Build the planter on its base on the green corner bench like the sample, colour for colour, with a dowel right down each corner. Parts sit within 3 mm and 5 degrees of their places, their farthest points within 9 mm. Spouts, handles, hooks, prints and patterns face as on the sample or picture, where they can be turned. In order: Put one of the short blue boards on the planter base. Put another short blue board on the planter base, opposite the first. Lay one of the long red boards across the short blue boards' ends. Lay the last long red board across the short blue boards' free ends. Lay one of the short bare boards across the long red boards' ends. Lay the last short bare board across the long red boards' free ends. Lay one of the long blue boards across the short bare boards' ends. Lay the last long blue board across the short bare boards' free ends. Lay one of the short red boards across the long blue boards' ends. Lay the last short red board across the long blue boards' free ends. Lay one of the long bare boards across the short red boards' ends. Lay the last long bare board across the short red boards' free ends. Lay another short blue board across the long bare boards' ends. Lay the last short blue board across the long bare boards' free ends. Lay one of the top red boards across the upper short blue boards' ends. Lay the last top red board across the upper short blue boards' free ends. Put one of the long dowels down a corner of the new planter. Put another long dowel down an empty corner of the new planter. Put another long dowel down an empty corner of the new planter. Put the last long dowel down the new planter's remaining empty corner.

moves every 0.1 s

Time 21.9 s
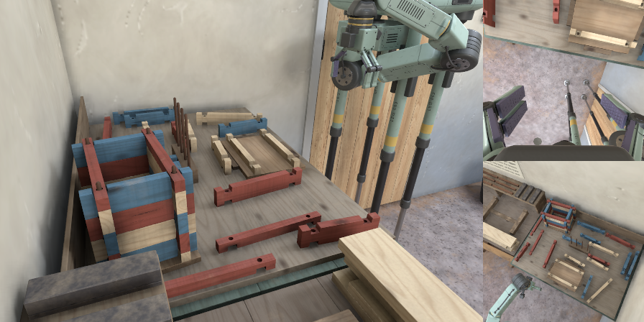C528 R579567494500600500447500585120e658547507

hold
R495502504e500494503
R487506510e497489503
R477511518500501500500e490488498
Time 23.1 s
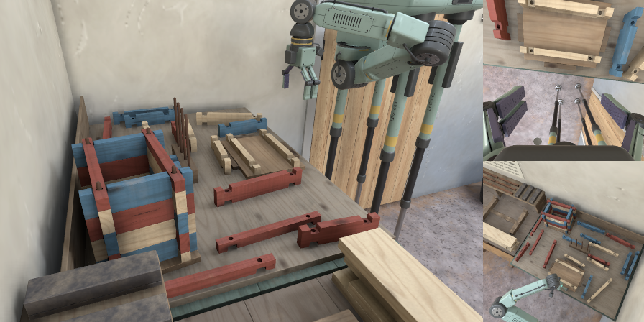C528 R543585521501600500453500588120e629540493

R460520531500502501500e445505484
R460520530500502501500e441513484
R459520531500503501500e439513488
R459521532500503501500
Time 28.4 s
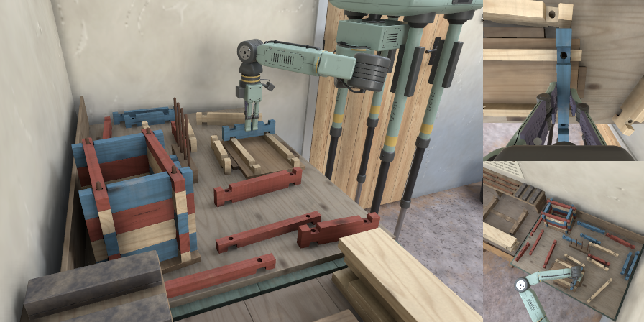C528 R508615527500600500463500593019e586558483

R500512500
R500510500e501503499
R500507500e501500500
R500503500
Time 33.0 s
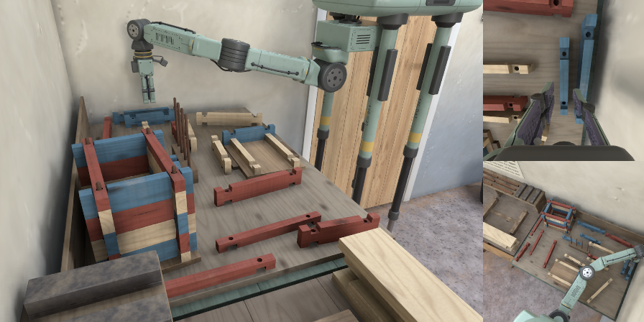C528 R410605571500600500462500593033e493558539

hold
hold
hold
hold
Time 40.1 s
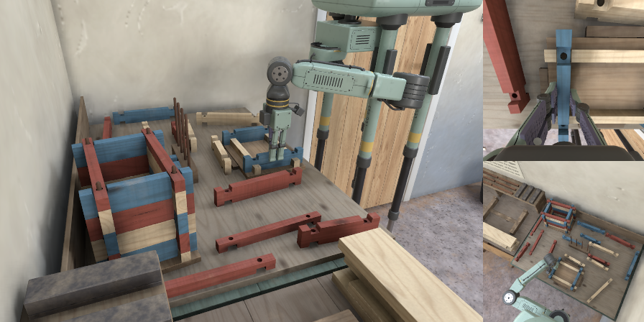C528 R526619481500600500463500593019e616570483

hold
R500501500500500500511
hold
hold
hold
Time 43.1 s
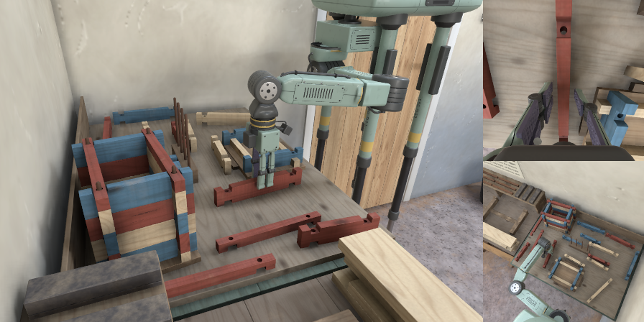C528 R514621448500600500454500589038e599570478

R500506500
hold
R500501500
hold
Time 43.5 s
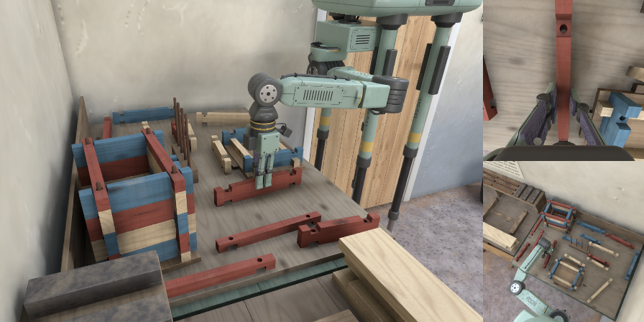C528 R515622449500600500454500589020e600571477

hold
R500489501500498500500
R500477503500495500500
R502468507500490500500e502481503
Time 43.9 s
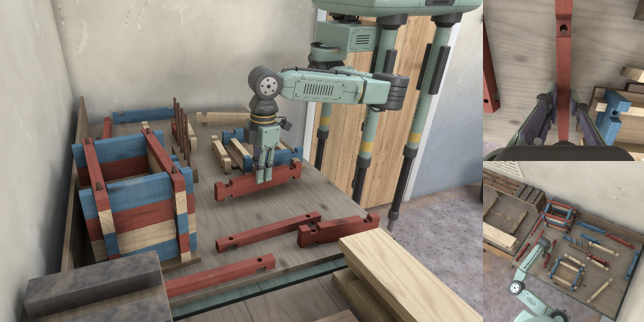C528 R515616449500600500450500586019e599569478

R504466512500484500500e504480504
R505469517500481500500e506480505
R506474522500480500500e509483506
R508479526501480500500e512484507
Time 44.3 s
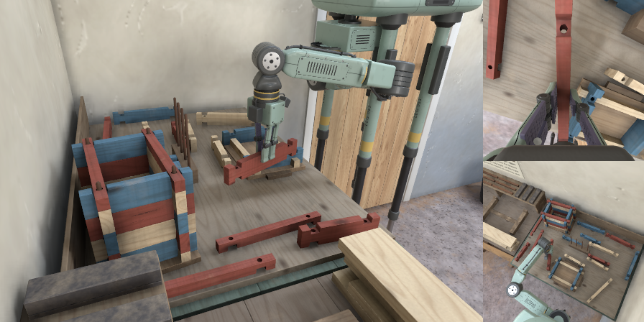C528 R517604457500600499428501570019e602561480

R508481528501480500500
R509484530501480500500
R509487531501481500500
R509489532500480500500
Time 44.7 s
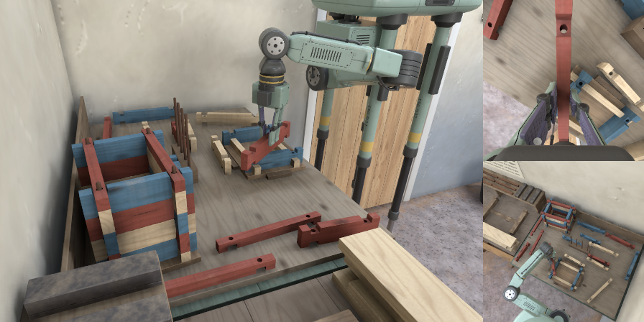C528 R520598469500600500412500547019e607555483

R509491532500480500500e513485510
R509493533501480500500e512485510
R510493533501480500500e513485511
R510494534501480500500e513486511
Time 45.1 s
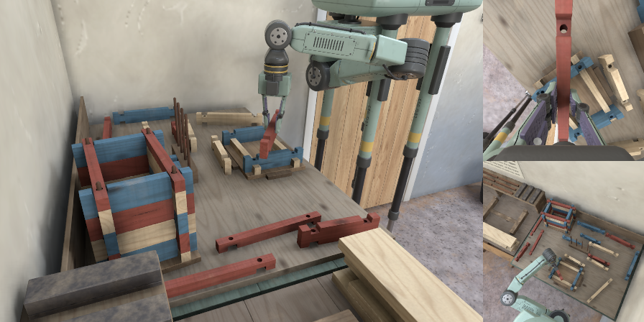C528 R524595483500600499402500520019e612549487

R510495533501480500500e513485512
R510497533501480500500
R509498533500480500500
R509501534500480500500e508500504
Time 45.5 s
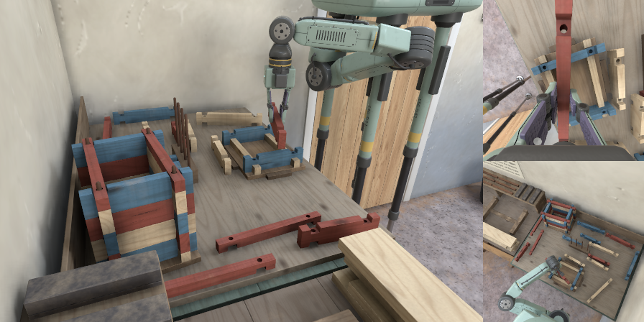C528 R528594497500600499400500491019e617543492

R509504533501480500500e507505501
R509510531501481500500e507502503
R508515528501482500500e506504501
R506517519501488500500e502515494
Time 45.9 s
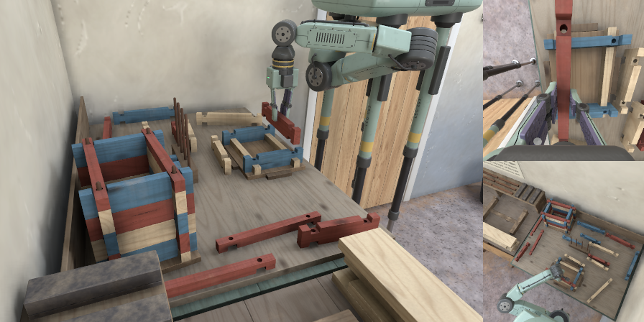C528 R531599509500600499406500466019e620544493

R503518510501493500500e500517492
R501511503
hold
R500500500
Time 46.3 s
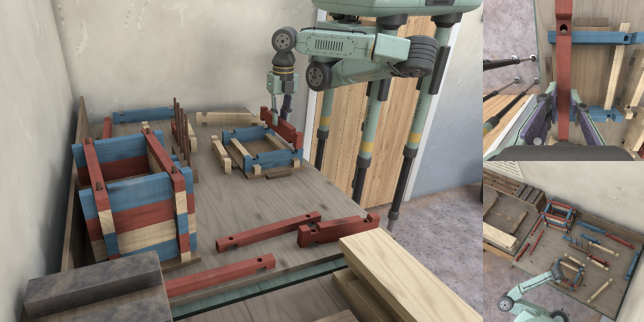C528 R532603510500600500407500463019e620549491

hold
hold
R500505500
R500511501
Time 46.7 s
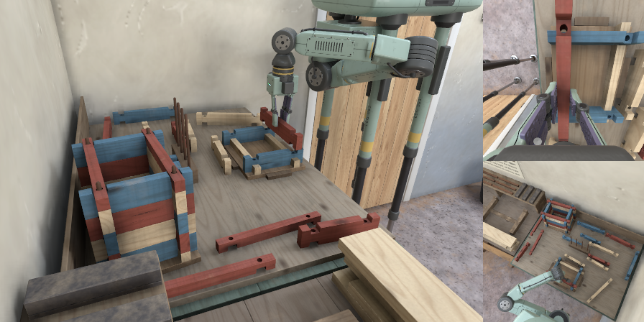C528 R532604510501600500407501463019e620549491

R499514500
R500514500
R500513500
R500512500
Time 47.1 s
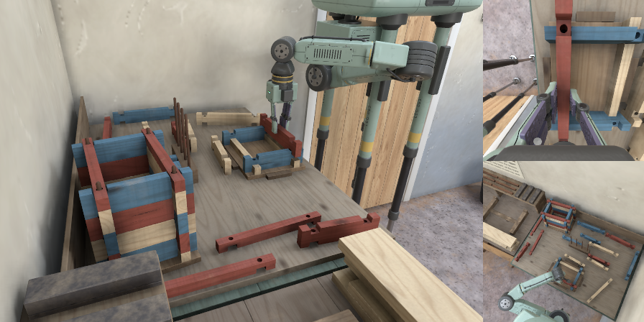C528 R532610510501600500407501463019e619551490

R500510500
R500507500
hold
hold
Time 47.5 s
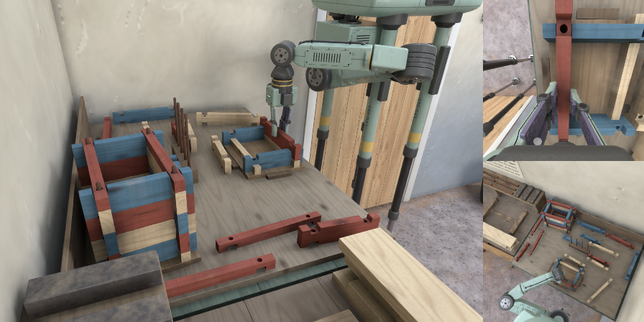C528 R532613510501600500407501463019e619553489

R500500500500500501510
hold
hold
hold
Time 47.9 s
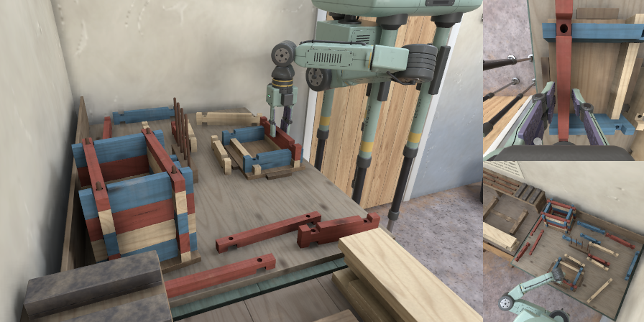C528 R532613511500600500407500463030e620553490

R500498500500500500508
R500488500
R496478501
R480476506e475481495
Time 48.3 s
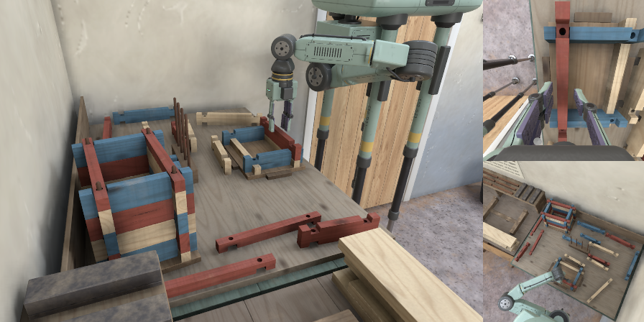C528 R531607511500600500407500463038e619551490

R461480513500501500500e452486483
R448487517e435494477
R445493518500501500500
R444496518
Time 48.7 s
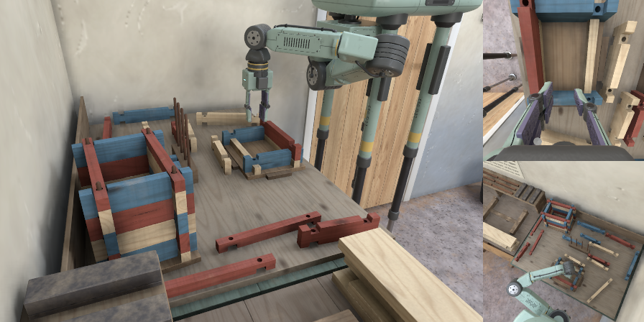C528 R510602517500600500407500464038e596547483

R444497518e431502491
R445498518500501501500e433508495
R443499518
R444499517
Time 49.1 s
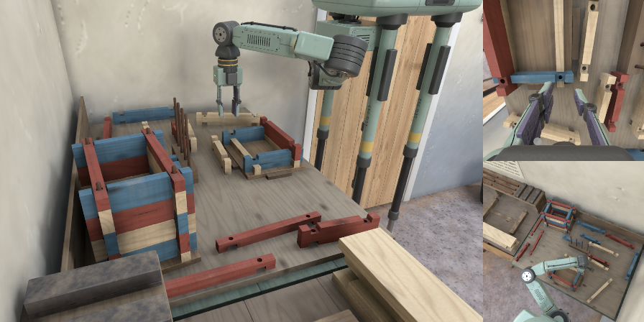C528 R486601524500600500406500465038e569547481

R444499518500501501500
R445500517
R443500517
R445499517e449499523
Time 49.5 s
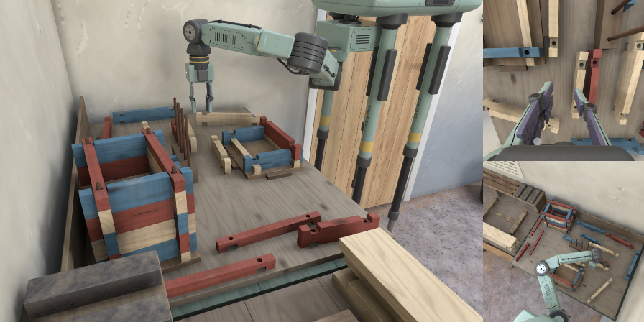C528 R463600532501600500406501466038e545547487

R445499517500501501500e451500526
R444499517e452502529
R444500516e453505532
R444500516499501501500e454506536
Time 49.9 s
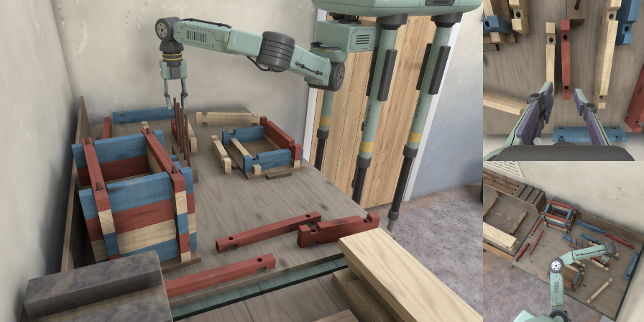C528 R441600539501600500406501467038e524548499

R444500517e455509540
R443502517e456511545
R445505516e459512549
R448506515500501502500e462513552
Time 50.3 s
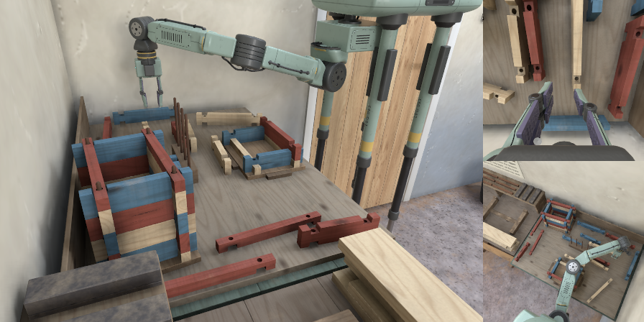C528 R420600545501600500405501467038e505552517

R455509513e468514551
R468512508
R481512504499500501500
R490509500
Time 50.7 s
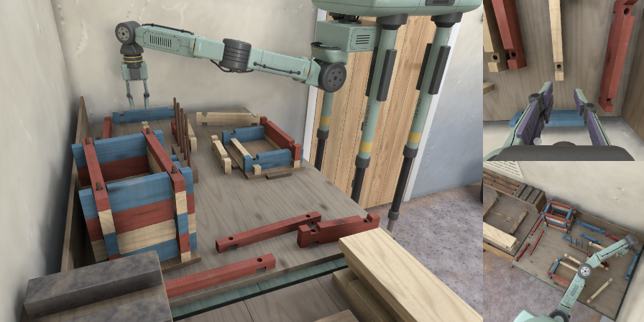C528 R406605550501600500405501468038e494557535

hold
hold
hold
hold
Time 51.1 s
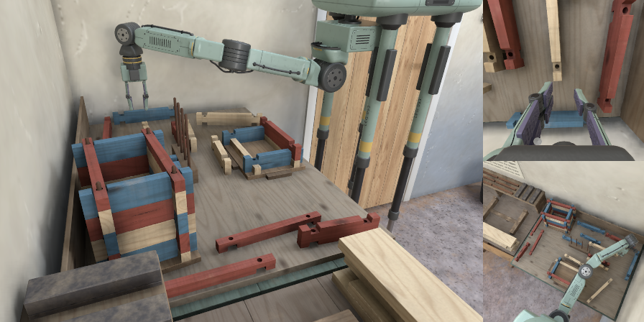C528 R406605549500600500405500468038e494558536

hold
B503501500
B514505500
B530511500
B545516500
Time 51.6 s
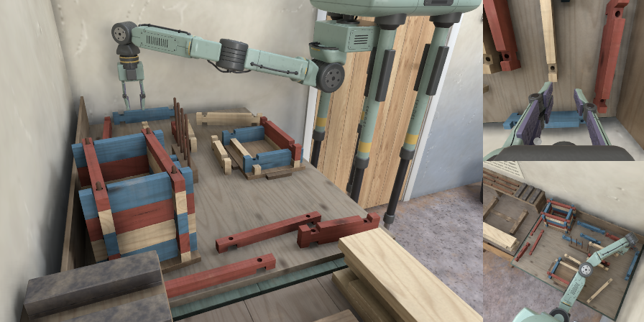C528 R404605548500600500405499468038e490558532

B552519501
B552519501
B545516500
B534512500
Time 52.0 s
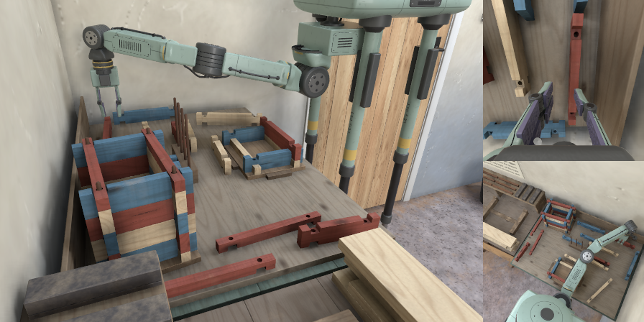C528 R385606530500600500405500468038e474558517

B518506500
hold
hold
hold
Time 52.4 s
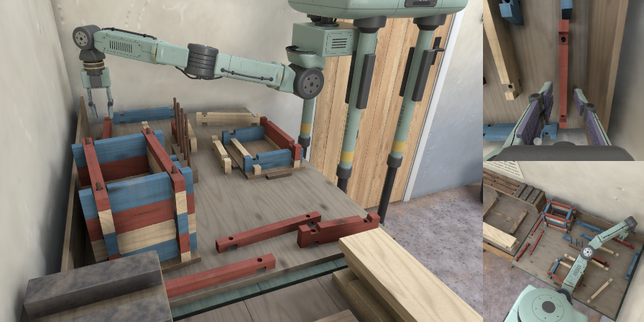C528 R382605528500600500405500468038e470558514

hold
hold
hold
R500506501
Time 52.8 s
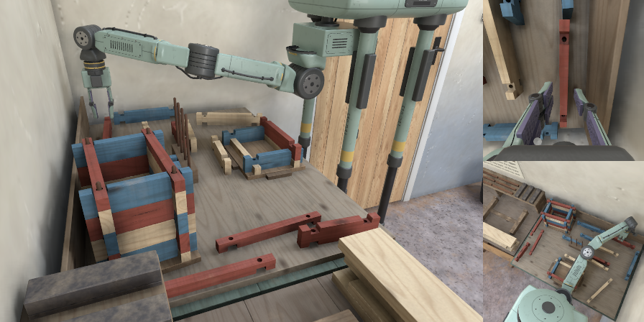C528 R382606528500600500405500468038e470558514

R499513501
R499516501
R499513501
R500507500
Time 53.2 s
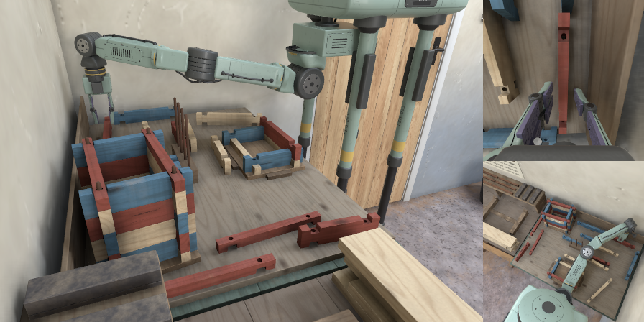C528 R381611528500600500405500468038e470561513

R500503500
hold
hold
hold
R500507501500501500500
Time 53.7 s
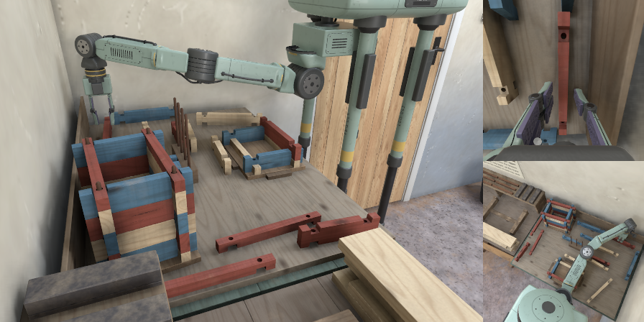C528 R381612528500600500405500468038e470561513

R500515501
R500521501
R500521500
R500517499
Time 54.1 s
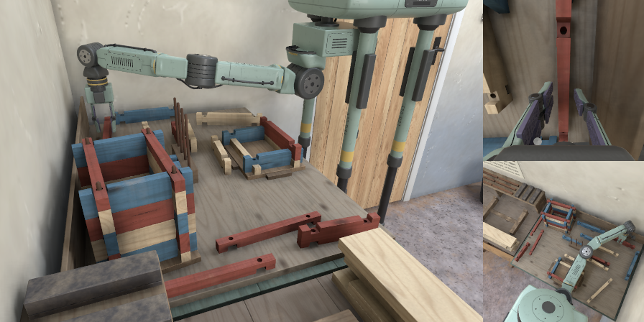C528 R381620528500600500405500469038e470565511

R500511499500500500472
R500506500
hold
hold
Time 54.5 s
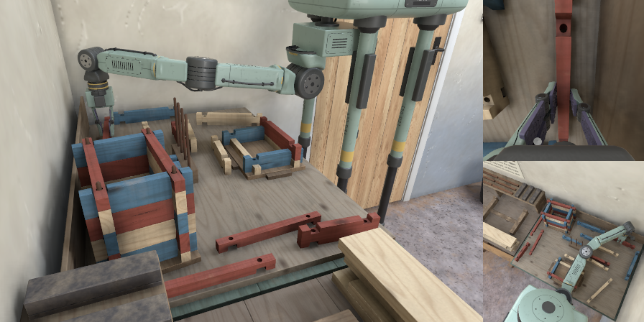C528 R381622528500600500405500469020e470566510

hold
hold
R500488500
R500474500e502485505
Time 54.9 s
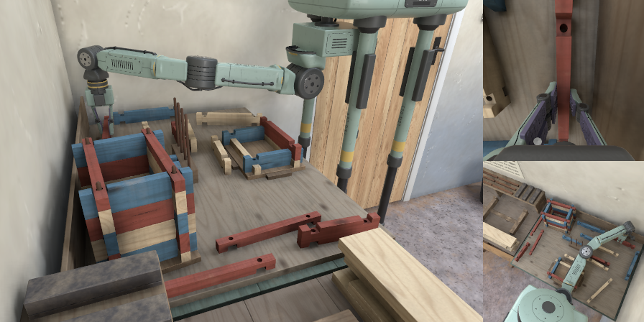C528 R381621528500600500405500469019e470566511

R501457500e501477510
R502448499e500475514
R504443498
R509442498
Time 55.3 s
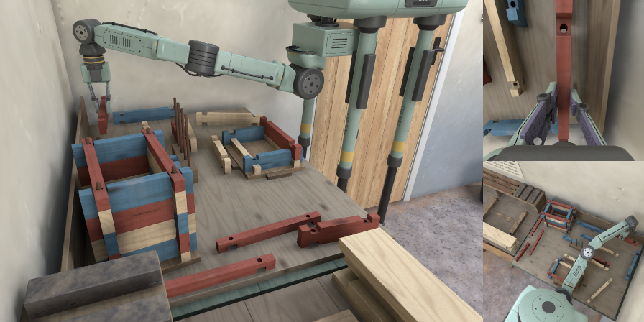C528 R382598528500600500405500469019e470556515

R516445495
R523447492500499500500
R532454488e523471471
R539460486e530471463
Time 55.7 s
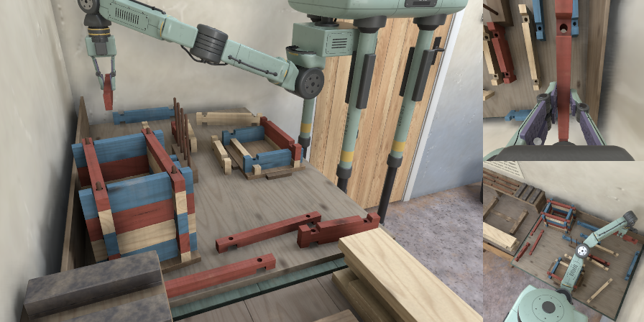C528 R393578524499600500405499468019e476545509

R546468484500499499500
R549476483
R552483482
R554488481501499499500e545486459
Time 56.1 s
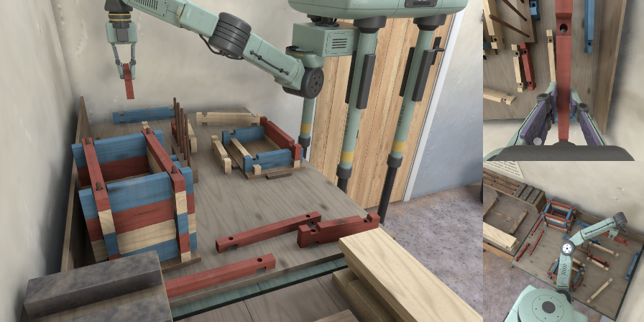C528 R413568518499600499405499467019e492536492

R555492481e548488462
R555495481e548492466
R555496481e548495469
R556495480500499499500e550496472
